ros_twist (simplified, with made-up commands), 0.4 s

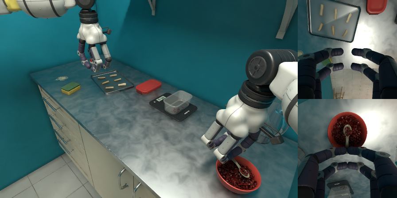R 729 -284 79, 3 10 -99, -94 34 1, 0, tips 29 -14 210, 29 12 210, -29 11 210, -29 -11 210. L 713 443 169, 0 0 -100, -6 -100 0, 25, tips 29 26 211, 29 -25 210, -29 -25 210, -29 25 210. Camera 223 -358 577, 63 54 -55, 66 -75 3

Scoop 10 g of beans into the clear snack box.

right_twist: {linear: {x: -0.001, y: 0.001, z: -0.012}, angular: {x: -0.17, y: 0.06, z: 0.00}}
right_gripper: {position: 0.000}
right_thumb: {thumb_x: 0.000, thumb_y: 0.000, thumb_z: 0.000}
right_index: {index_x: 0.000, index_y: 0.000, index_z: 0.000}
right_middle: {middle_x: 0.000, middle_y: 0.000, middle_z: 0.000}
right_ring: {ring_x: 0.000, ring_y: 0.000, ring_z: 0.000}
left_twist: {linear: {x: 0.000, y: 0.000, z: 0.000}, angular: {x: 0.00, y: 0.00, z: 0.00}}
left_gripper: {position: 0.025}
left_thumb: {thumb_x: 0.000, thumb_y: 0.000, thumb_z: 0.000}
left_index: {index_x: 0.000, index_y: 0.000, index_z: 0.000}
left_middle: {middle_x: 0.000, middle_y: 0.000, middle_z: 0.000}
left_ring: {ring_x: 0.000, ring_y: 0.000, ring_z: 0.000}
